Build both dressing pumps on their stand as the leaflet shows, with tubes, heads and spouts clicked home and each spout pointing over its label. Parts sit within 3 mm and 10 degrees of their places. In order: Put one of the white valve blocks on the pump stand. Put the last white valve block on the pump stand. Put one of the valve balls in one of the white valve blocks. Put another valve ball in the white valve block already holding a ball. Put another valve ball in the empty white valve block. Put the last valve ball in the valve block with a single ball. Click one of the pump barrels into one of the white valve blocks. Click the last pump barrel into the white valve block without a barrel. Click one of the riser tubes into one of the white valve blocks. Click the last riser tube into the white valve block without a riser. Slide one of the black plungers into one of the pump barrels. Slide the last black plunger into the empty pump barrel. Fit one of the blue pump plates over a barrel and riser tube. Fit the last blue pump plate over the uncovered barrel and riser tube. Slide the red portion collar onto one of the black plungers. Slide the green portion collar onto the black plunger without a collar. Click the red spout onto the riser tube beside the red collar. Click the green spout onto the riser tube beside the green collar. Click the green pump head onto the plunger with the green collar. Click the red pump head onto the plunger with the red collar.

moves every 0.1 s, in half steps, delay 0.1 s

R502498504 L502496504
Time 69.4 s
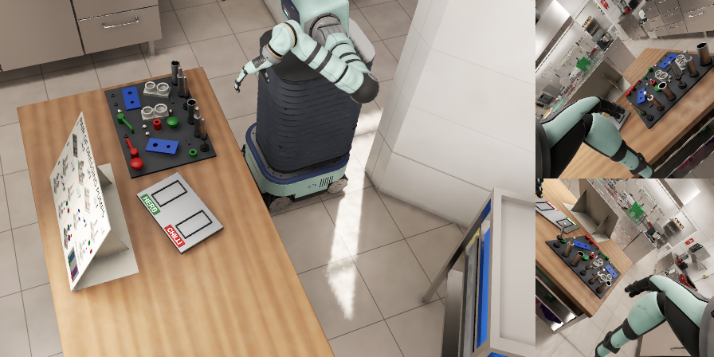C554 R496804662500600500407500464081t513490603i518589604m503590605e483763737 L509820574500600500593500536081t513510603i518411604m503410605e594811565

B501502501
B503506503
B506512506
B510518509
B513524512
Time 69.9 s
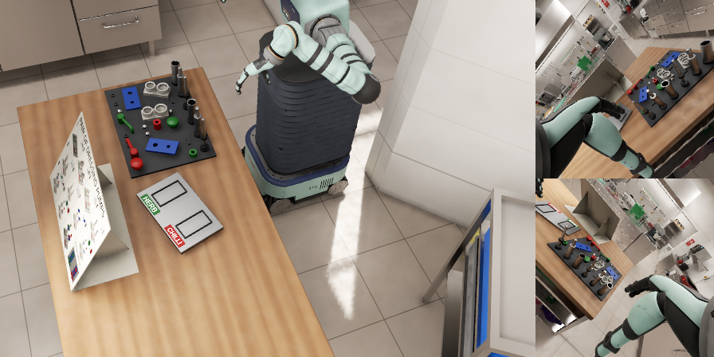C554 R496804658500600500407500463081t513490603i518589604m503590605e482763733 L511820570500600499593500537081t513510603i518411604m503410605e595811562

B516530515
B518535518
B521540521
L504498500 B523545523
B525549525
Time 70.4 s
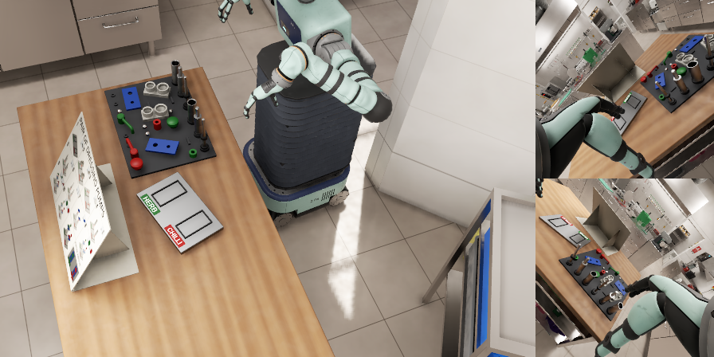C554 R496804635500600500410500457081t513490603i518589604m503590605e478763708 L516820548500600500591500542081t513510603i518411604m503410605e602811544

B527553526
B529556528
B530559530
B531561531
B532563532
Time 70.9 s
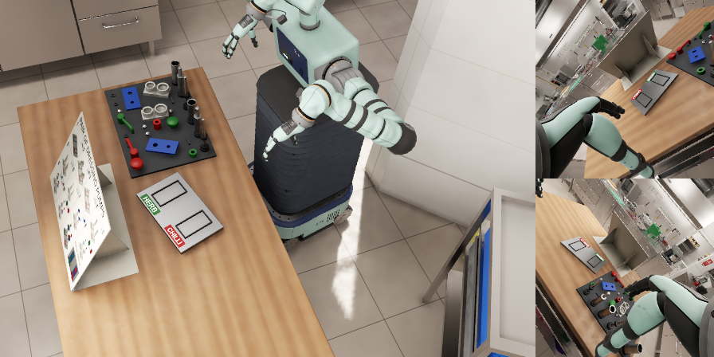C554 R501804594500600500414501448081t513490603i518589604m503590605e475763665 L529820509500600500586500552081t513510603i518411604m503410605e615811515

B532564532
B532564532
B532564533
B532563533
B532562531
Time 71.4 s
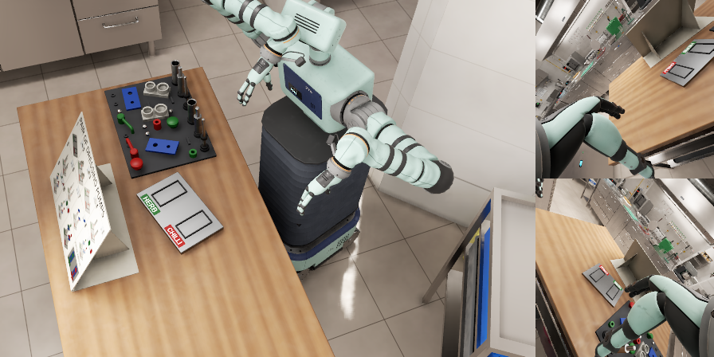C554 R513804541500600501422501437081t513490603i518589604m503590605e478763614 L553820462500600500578500563081t513510603i518411604m503410605e635811483

B531560530
B529558529
B528555528
B526551526
B524547524
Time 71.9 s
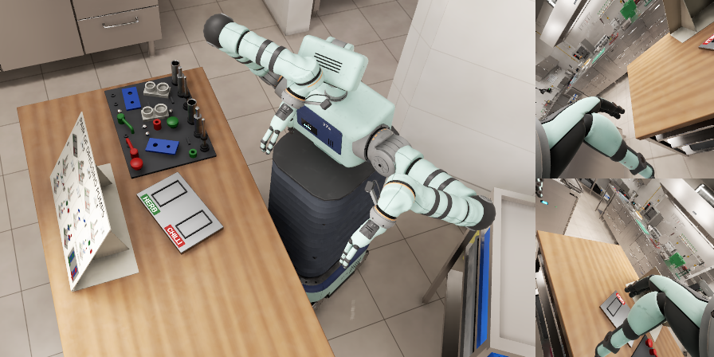C554 R527804504500600501429501430081t513490603i518589604m503590605e485763568 L575820429500600500571500570081t513510603i518411604m503410605e656811455

B522543522
B520538519
B517533517
B514527514
R499496507 B512522511
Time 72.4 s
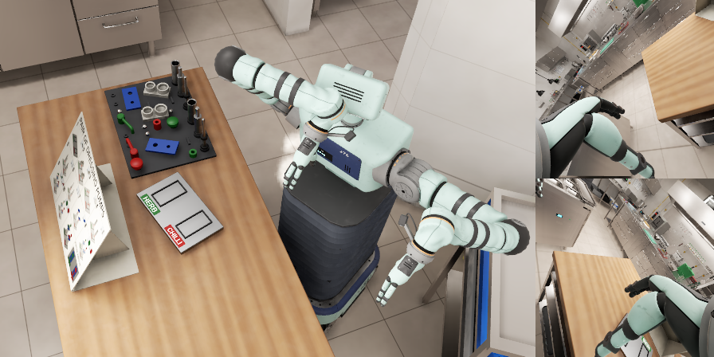C554 R541804475500600501435501424081t513490603i518589604m503590605e494763536 L594821404500600500565500576081t513510603i518411604m503410605e674811437

B509516508
B505509505
B502503502
hold
hold
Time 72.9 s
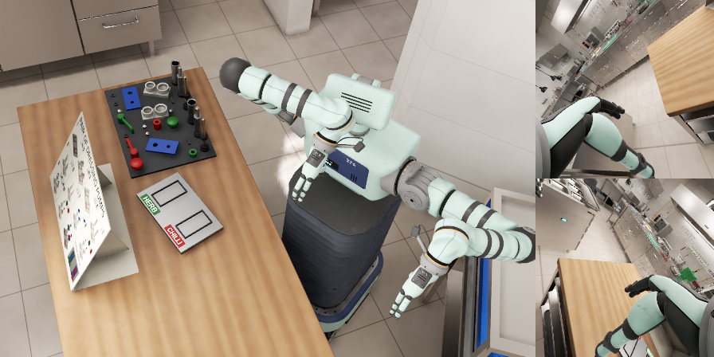C554 R546804466500600501437501422081t513490603i518589604m503590605e497763525 L601821396500600500563500578081t513510603i518411604m503410605e679811431

hold
hold
R476492504498510496500
R445486514495522494500
R416480523493532490500
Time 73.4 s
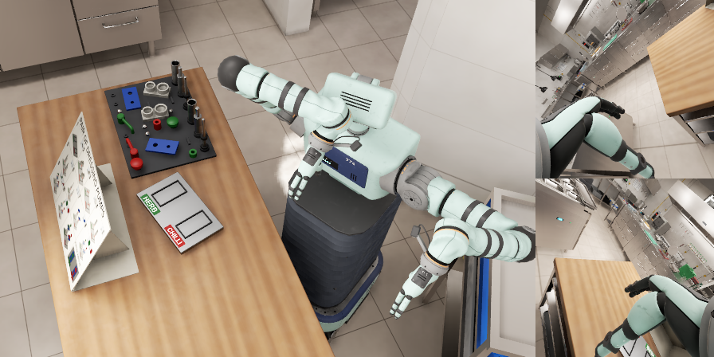C554 R542803467502600499433501426081t513490603i518589604m503590605e496763526 L602821396500600500563500578081t513510603i518411604m503410605e679811431

R399478529492540486500
R394478528490542487500
R394480524491542489500
R396482523492544488500
R395482526492544486500
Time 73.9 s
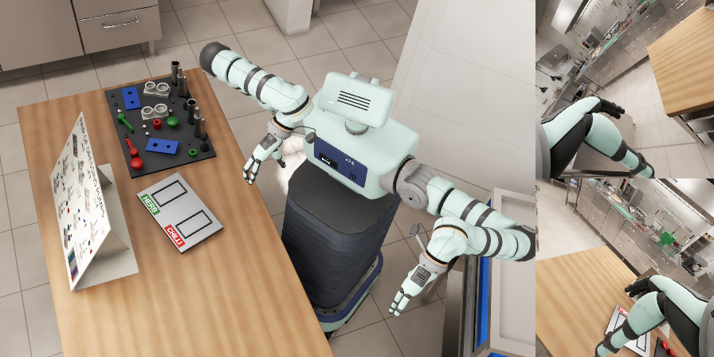C554 R515798472512599489411506455081t513490603i518589604m503590605e484767543 L601820397500600500563500578081t513510603i518411604m503410605e679811431

R393484527490544487500
R393486527491544489500
R393488527492544488500
R395490526492542488500
R394492524491542489500
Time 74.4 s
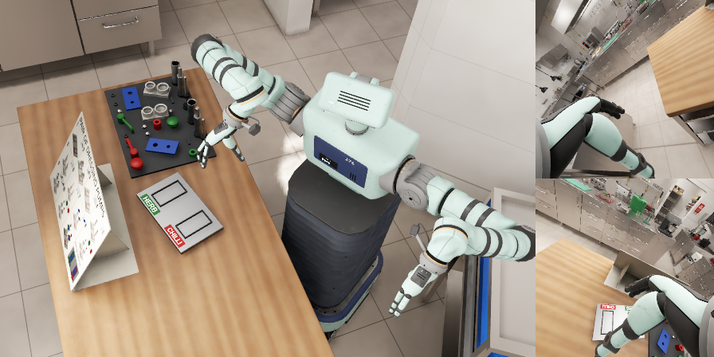C554 R486795478518595474402517493081t513490603i518589604m503590605e477773557 L601820397500600500563500578081t513510603i518411604m503410605e679811431

R394492524490544487500
R395494526490544487500
R395496526492544488500
R395498526492544488500
R397498525491544489500
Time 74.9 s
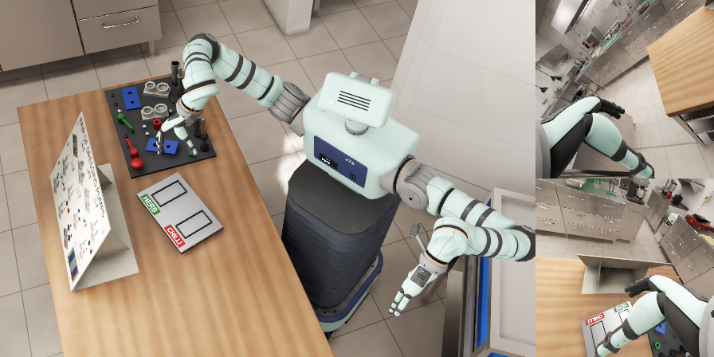C554 R457794484517590460410530530081t513490603i518589604m503590605e474777563 L601820397500600500563500578081t513510603i518411604m503410605e679811431

R397500525491544489500
R394502524491544489500
R396502523491542489500
R396506523491544489500
R397506525491544489500
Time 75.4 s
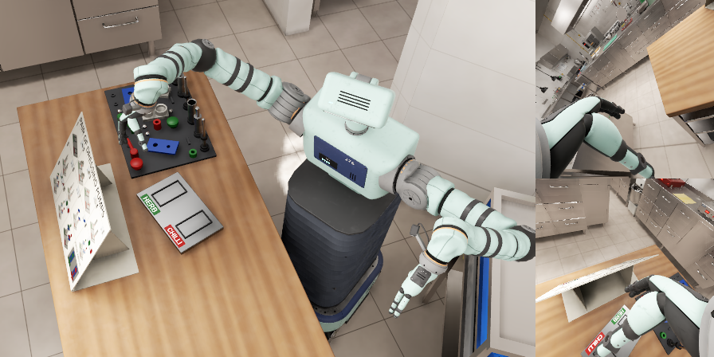C554 R429795490509584447433545559081t513490603i518589604m503590605e472780560 L601820397500600500563500578081t513510603i518411604m503410605e679811431

R403506522491542489500
R422506516494534492500
R446504511496524495500
R473500508497514499500
R491498504
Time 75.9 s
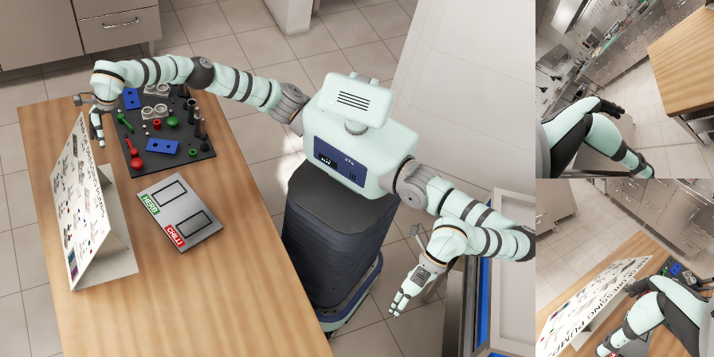C554 R407797494500580440458554573081t513490603i518589604m503590605e471782545 L601820397500600500563500578081t513510603i518411604m503410605e679811431

hold
hold
hold
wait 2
R503496503
R504494505
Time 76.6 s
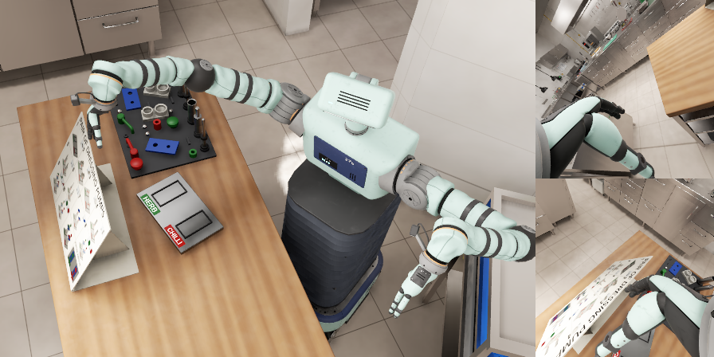C554 R406797494498580440459554574081t513490603i518589604m503590605e472782543 L601820397500600500563500578081t513510603i518411604m503410605e679811431

hold
R504498505
hold
hold
R508500527504502500500t500502501i500498501m500497500
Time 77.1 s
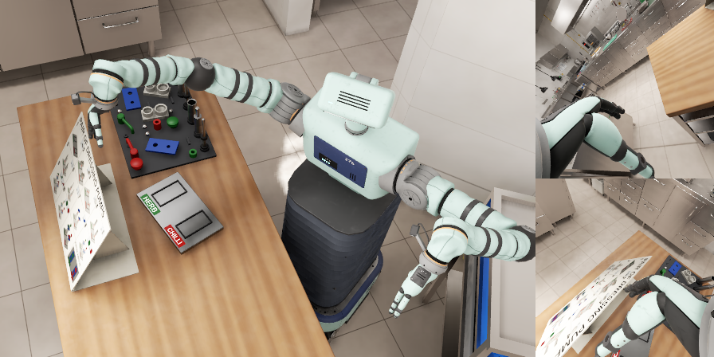C554 R407797494498580440459554574081t513490603i518589604m503590605e471782544 L601820397500600500563500578081t513510603i518411604m503410605e679811431

R515508552509506500500t500508501i500492501m500492500
R520522577513508499500t500511501i500489501m500488500
R524538590514508498500t500508502i500495501m500496500
R525548594517508499500t501525501i500485501m500491500
R525550594517510499500t500502500i500498500m500497500
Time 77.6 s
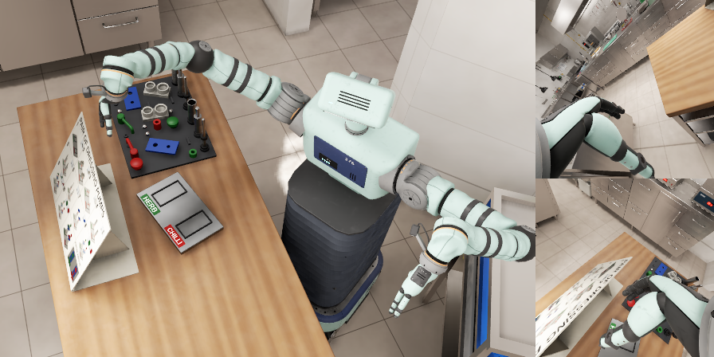C554 R411802509495585448463547580068t513499605i518579606m503580605e470783562 L601820397500600500563500578081t513510603i518411604m503410605e679811431

R524550592516510497500t500515500i500490500m500493500
R524552590517510494500t500488498i500506499m500501500
R524554590517510494500t500499500i500499500m500498500
R524554590516508497500t500491499i500505499m500502500
R522554591516508497500t500496499
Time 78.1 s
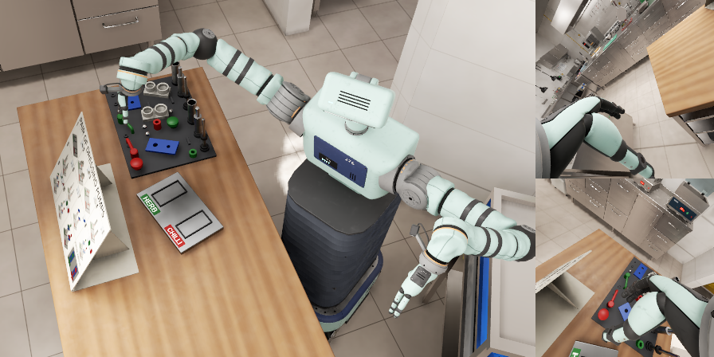C554 R417819537493593463472533590057t513506606i518574606m503575605e472791585 L601820397500600500563500578081t513510603i518411604m503410605e679811431

R521554589517510494500
R522558587517510494500
R522558587517510494500
R522556587515510495500
R522558587515508495500e537512547
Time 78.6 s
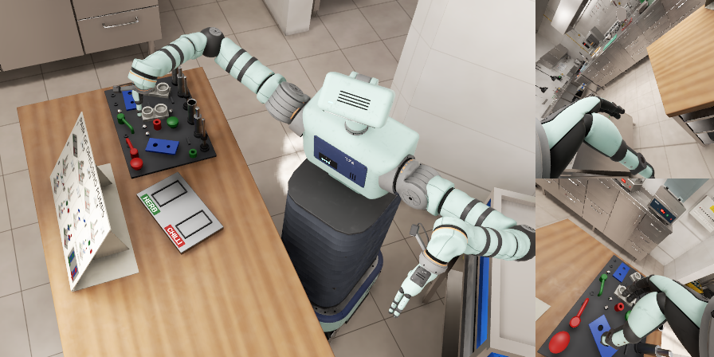C554 R423836561493597478481520596062t513502605i518577605m503577605e477804601 L601820397500600500563500578081t513510603i518411604m503410605e679811431

R523560584515508495500e535504539
R523560584515510495500e535500534
R522562582515508493500e536494530
R521566580515508493500e530492523
R520568577513508494500e525490515
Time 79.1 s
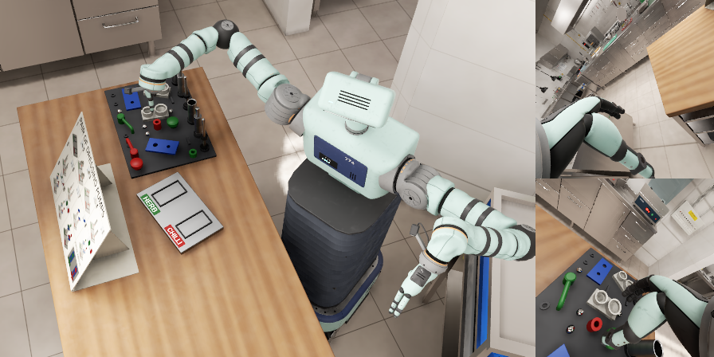C554 R429853584497600492490507599063t513502605i518577605m503577605e488805613 L601820397500600500563500578081t513510603i518411604m503410605e679811431

R518570569511508495500e517488508
R513562547507506497500e504490500
R506548524
R502526510503500501500
R502508504
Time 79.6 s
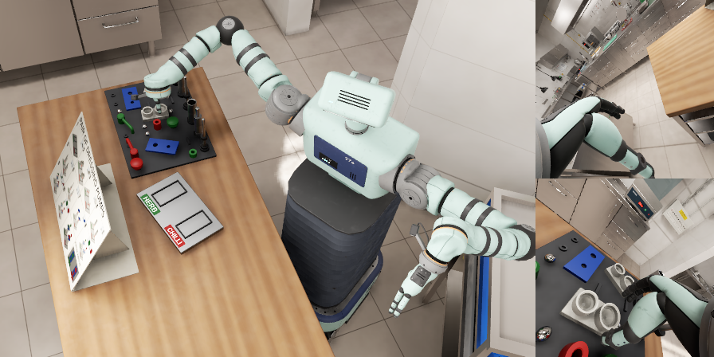C554 R432870597500600500495500600063t513502605i518577605m503577605e491803615 L601820397500600500563500578081t513510603i518411604m503410605e679811431

R503498501500500500500
hold
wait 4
R502498499
hold
R500496500
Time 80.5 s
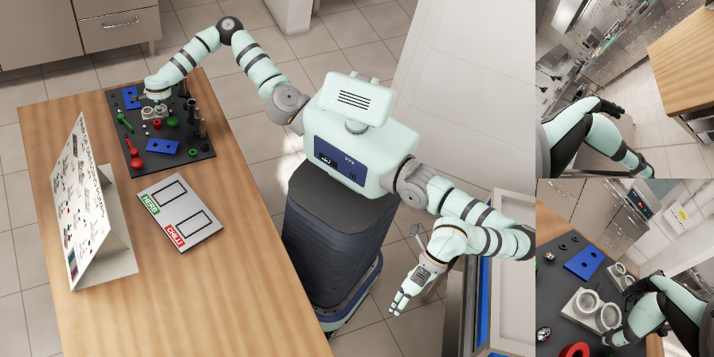C554 R432871597500600500495500600063t513502605i518577605m503577605e491803615 L601820397500600500563500578081t513510603i518411604m503410605e679811431

hold
hold
R503506501t500503500i500497500m500497500
R503516501t500505500i500495500m500495500
R502520499t500505500i500495500
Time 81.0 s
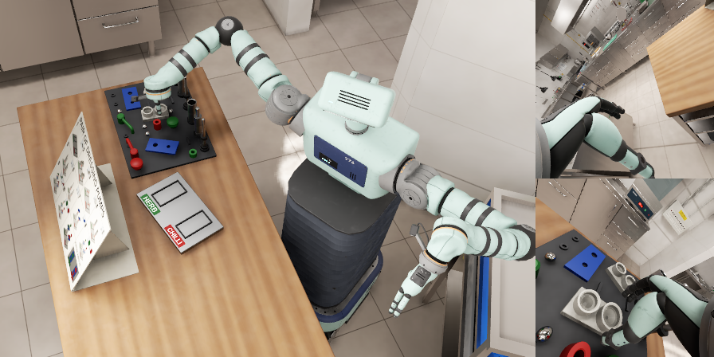C554 R432871597500600500495500600062t513502605i518576605m503576605e491803614 L601820397500600500563500578081t513510603i518411604m503410605e679811431

R502520499t500505500i500495500m500495500
R501516502t500504500i500495500m500495500
R501510502t500504500i500495500m500495500
R503504501t500504500i500495500m500495500
Rt500504500i500495500m500495500
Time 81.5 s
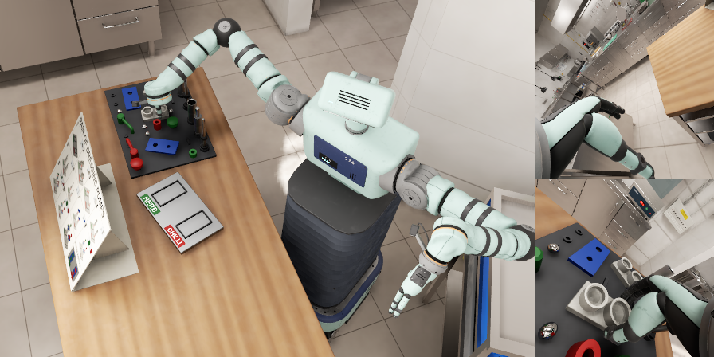C554 R432877597500600500495500600047t513509605i518568605m504568605e489804613 L601820397500600500563500578081t513510603i518411604m503410605e679811431

Rt500504500i500495500m500495500
Rt500504500i500495500m500495500
Rt500504500i500498500m500495500
Rt499500500m500499500
Rt500509499i500494499m500498499
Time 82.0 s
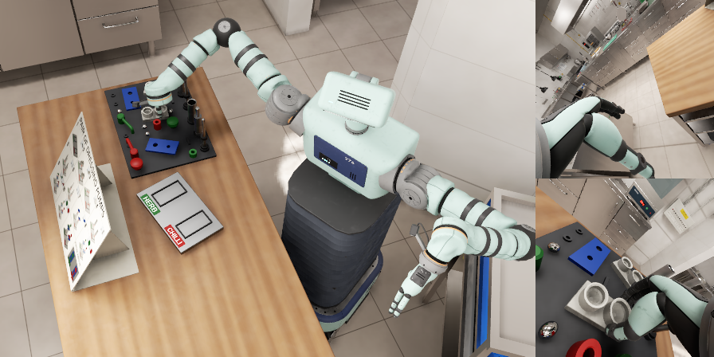C554 R432877597500600500495500600038t513512605i518563605m504562606e489804613 L601820397500600500563500578081t513510603i518411604m503410605e679811431

R501492502t501519496i500488497m500495498
R502472499t502526493i499484496m500492497
R503450492t502525494
R511438466501496502500t502525494i499483496m500490498
R518438437499492503500e495494494
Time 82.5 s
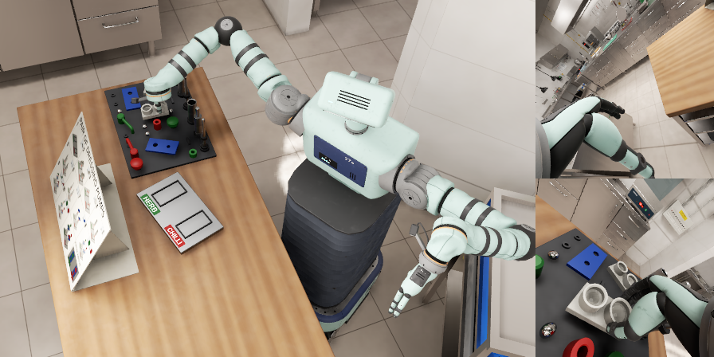C554 R432872596500600500495500600034t513515604i518562605m503561605e490803614 L601820397500600500563500578081t513510603i518411604m503410605e679811431

R522452413499488503500m501491498e481494482
R524470399499486503500e465494467
R524486394501486502500
R526496394499486503500
R526502394498486501500
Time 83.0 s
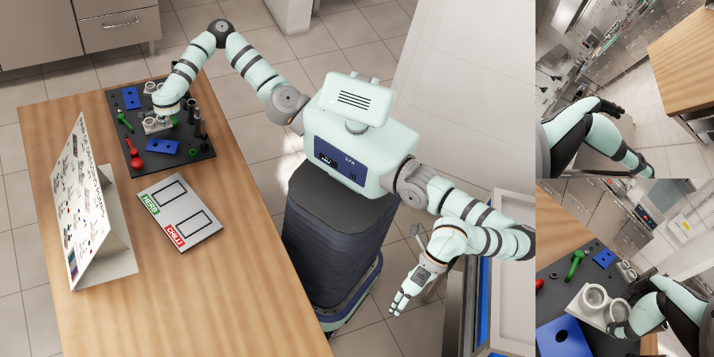C554 R438861570497600500482499598034t513514605i518561605m503561605e484801608 L601820397500600500563500578081t513510603i518411604m503410605e679811431

R527504395498486501500
R527508395497486503500
R526510394497484503500
R524512394499486503500
R525514396498486501500e457512410
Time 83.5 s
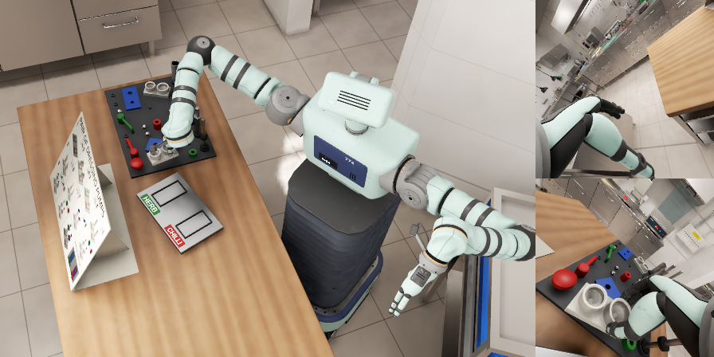C554 R444864544495600499470500595034t513514605i518561605m503561605e470803591 L601820397500600500563500578081t513510603i518411604m503410605e679811431

R526518398496486502500e466504406
R525520405497486503500e475498406
R520522427499490503500e483500420
R512522455498494501500e490504450
R505514482
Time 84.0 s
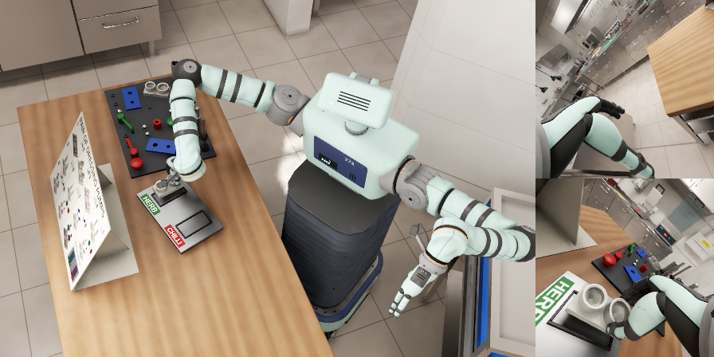C554 R450871516493600498459499591034t513514605i518561605m503561605e462805567 L601820397500600500563500578081t513510603i518411604m503410605e679811431

R501504497
hold
hold
hold
R500498504500498500500
R499502507
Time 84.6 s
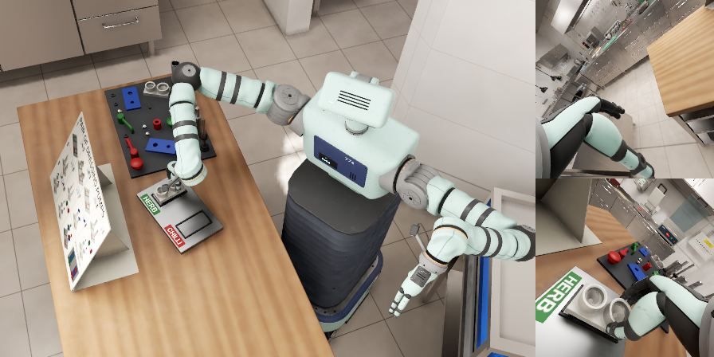C554 R451872515493600497458500591034t513514605i518561605m503561605e461805564 L601820397500600500563500578081t513510603i518411604m503410605e680811431

L502496504
hold
Rt503526493
hold
hold
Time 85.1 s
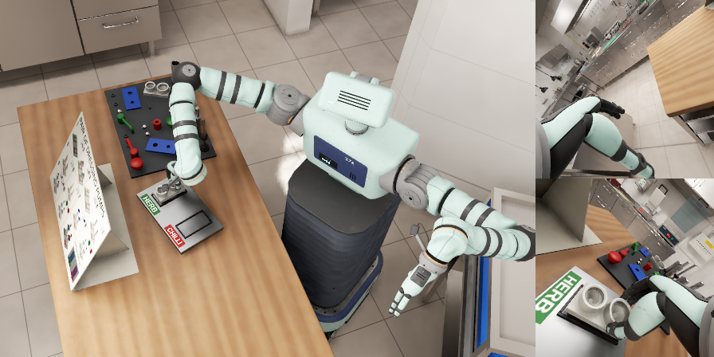C554 R450873515493600497457500590034t513514605i518561605m503561605e461806565 L601820397500600500563500578081t513510603i518411604m503410605e680811431

R501500502
R501502502
R501502502
R501504502
R501506502
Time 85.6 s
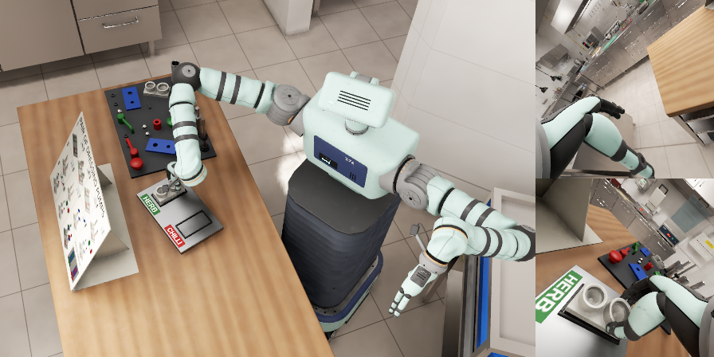C554 R450874515493600497457500590034t513514605i518561605m503561605e461806564 L601820397500600500563500578081t513510603i518411604m503410605e680811431

R501506502
hold
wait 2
R500500504
R500500504500498500500
hold
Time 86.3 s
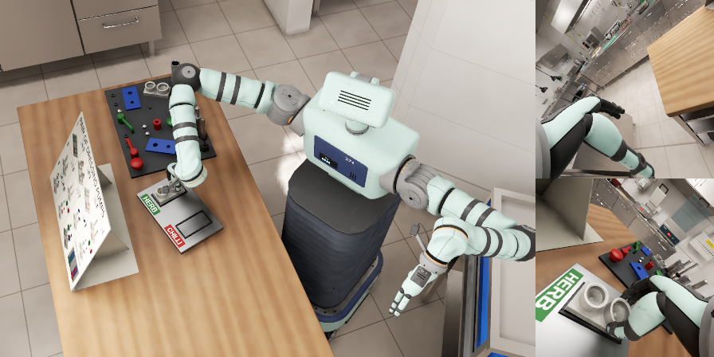C554 R450875515493600497457500590034t513514604i518561605m503561605e461807564 L601820397500600500563500578081t513510603i518411604m503410605e680811431

hold
hold
R502498504
R503498503500502500500
R502498504
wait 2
Rt501519496i499487497m501493498
R502500504t500507499i499496499m500498499
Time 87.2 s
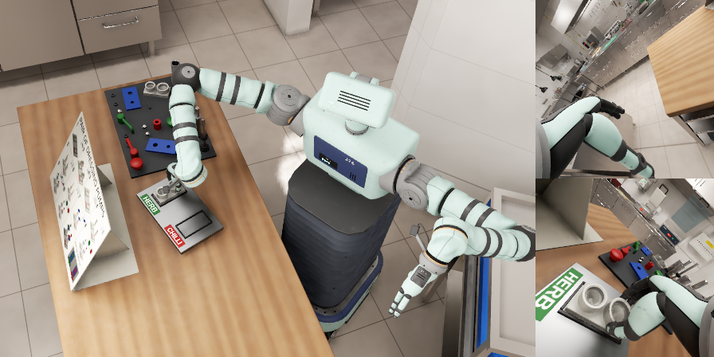C554 R450875516493600497457500590034t513514605i518561605m503561605e461807564 L601820397500600500563500578081t513510603i518411604m503410605e680811431

Rt500499500i500501500m500501500
Rt500499500
Rt500499500i500502500m500502500
R499494503t500499500i500502500m500503500
R493472510t500496500i500506500m500507500
R486450522500504500500t500491500i500510500m500511500
R470444549502508499500t499487499i499512500m500513500
R454450574501512497500t499491500m500509500
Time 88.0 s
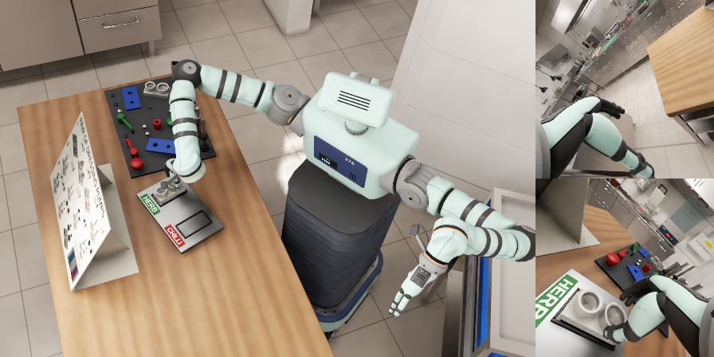C554 R449870518493600497458500591048t513507605i519569606m503568605e462804568 L601820397500600500563500578081t513510603i518411604m503410605e680811431

R446462588499514498500t500497500
R446474595502516499500t500501500
R450482598502516499500t500502500
R456486601502516499500t500502500
R462490605502516499500t500501500
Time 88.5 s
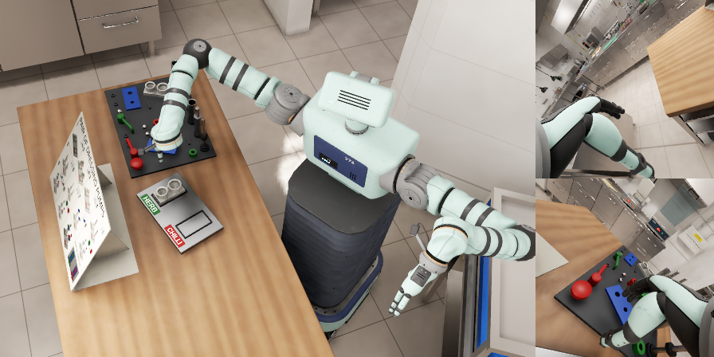C554 R435861541495600498471500596064t513501604i518577605m503577605e469801587 L601820397500600500563500578081t513510603i518411604m503410605e680811431

R467492607502518499500
R475496608502518499500
R479498608502516499500
R486502610502516499500
R491504612502516499500
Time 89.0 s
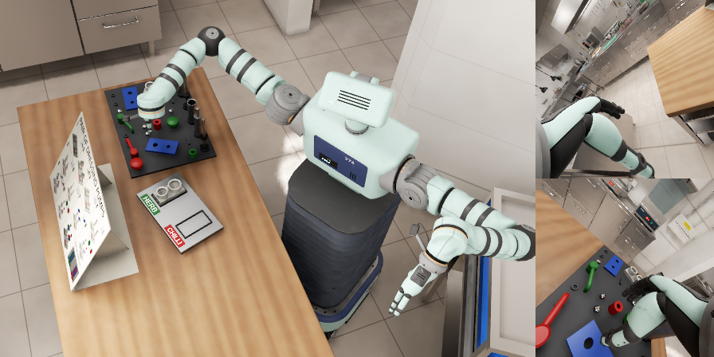C554 R426860570497600499487500599063t513501604i518577605m503577605e478803603 L601820397500600500563500578081t513510603i518411604m503410605e679811431

R498504611502516499500
R504506610499516498500
R510508610499516498500e539492528
R517512609502516499500e538488525
R522514606502516499500e535496524
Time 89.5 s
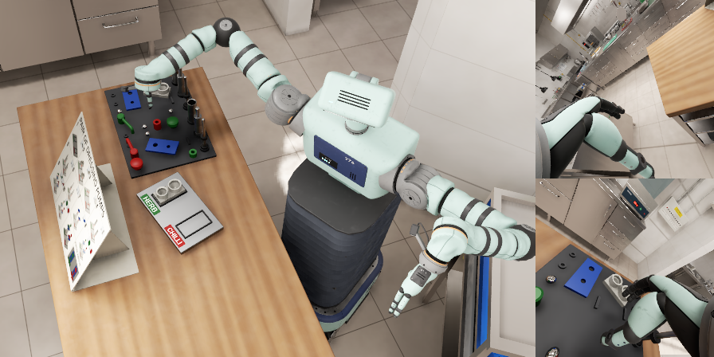C554 R426863601499600499502501600063t513501604i518577605m503577605e490802613 L601820397500600500563500578081t513510603i518411604m503410605e679811431

R525518598500514500500e531496521
R520526572500510500500e518496510
R513528543502506499500
R506520519
hold
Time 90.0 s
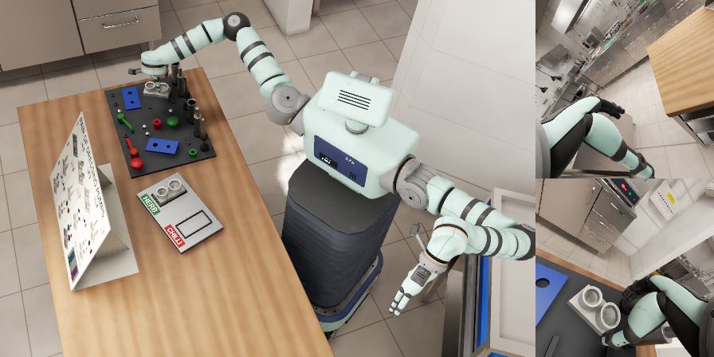C554 R431868622500600500513500599063t513501604i518577605m503577605e496801617 L601820397500600500563500578081t513510603i518411604m503410605e679811431

hold
hold
R503506501t500503500i500498500m500497500
R503516501t500505500i500496500m500495500
R502522499t500505500i500496500
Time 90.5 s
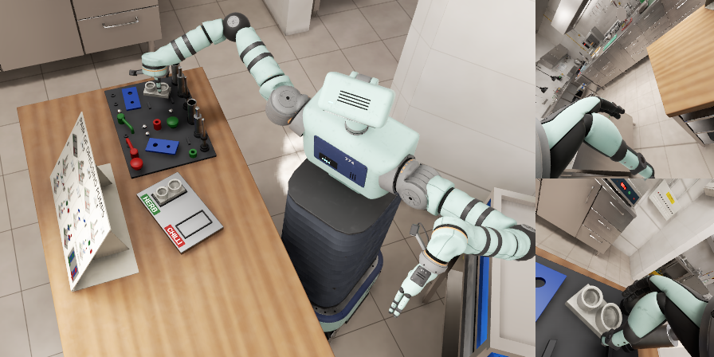C554 R431871623500600500513500599062t513502604i518577605m503577605e496802618 L601820397500600500563500578081t513510603i518411604m503410605e679811431

R502524499t500505500i500496500m500495500
R503520501t500505500i500496500m500495500
R503512501t500505500i500495500m500495500
Rt500504500i500495500m500495500
Rt500504500i500495500m500495500
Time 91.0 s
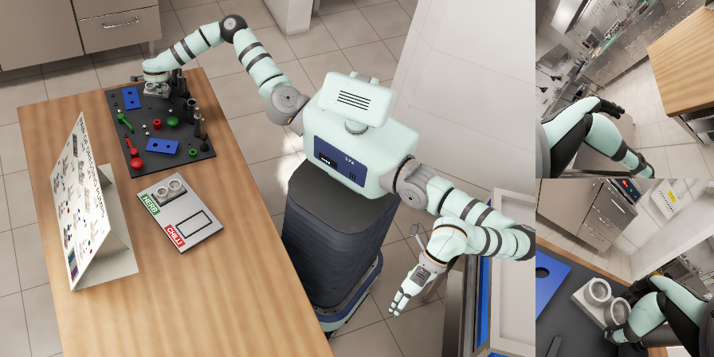C554 R431877623500600500513499599048t513509604i517570605m503569605e494803617 L601820397500600500563500578081t513510603i518411604m503410605e679811431

Rt500504500i500495500m500495500
Rt500504500i500495500m500495500
Rt500504500i500495500m500495500
Rt500501500i500499500m500499500
Rt500510499i500494499m500497499
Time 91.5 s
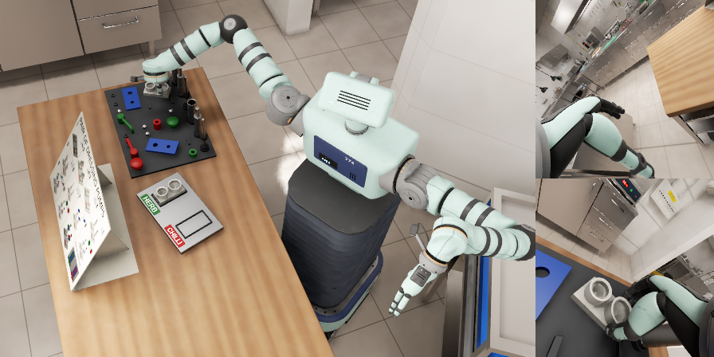C554 R431877623500600500513500599038t513513605i517563606m503562606e494803617 L601820397500600500563500578081t513510603i518411604m503410605e679811431

Rt501520496i500489498m500495498
Rt502526493i500485496m500492497
R501494502
R499472498t501522495m501491498
R496450491t501517496i499488497m501492498
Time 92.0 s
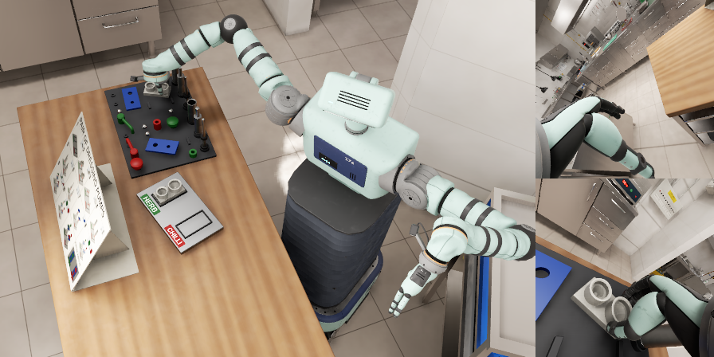C554 R431877623500600500513500599034t513515604i518563605m503562605e494803617 L601820397500600500563500578081t513510603i518411604m503410605e679811431

R481444463498496501500e492494493
R464446431499490503500t501519496i499487498e471498480
R452454405501488502500t502522495i499486497m500491498e453498464
R451466393501486502500t502524494i499485497
R454474385501484502500t502526493i499484496m500490497
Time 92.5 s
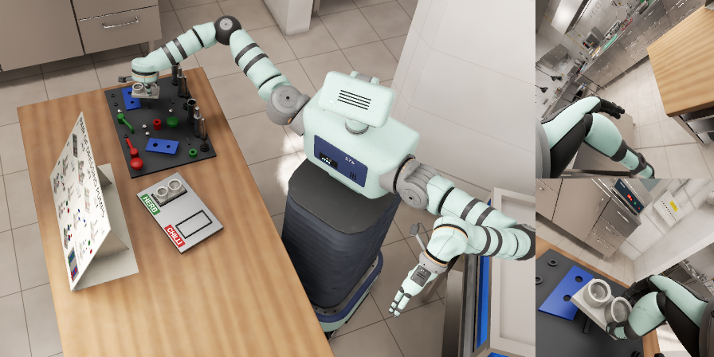C554 R422864606499600500506500600035t513515604i518562605m503562605e489801613 L601820397500600500563500578081t513510603i518411604m503410605e679811431

R460478382501484502500
R468482382499484503500
R478486378499482503500
R486488377499482503500
R494490375499482503500
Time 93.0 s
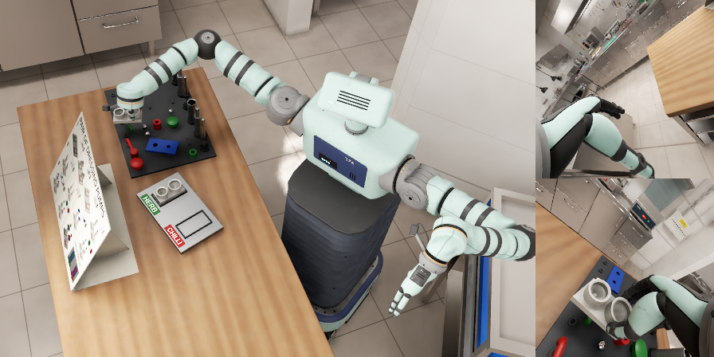C554 R413859573498600500490499600034t513515604i517562605m503561605e475803598 L601820397500600500563500578081t513510603i518411604m503410605e679811431

R506492374498480501500e464506435
R518494375498480501500e471500436
R531494380497480503500
R545498383499480503500e480496437
R556502387499480503500e485486432
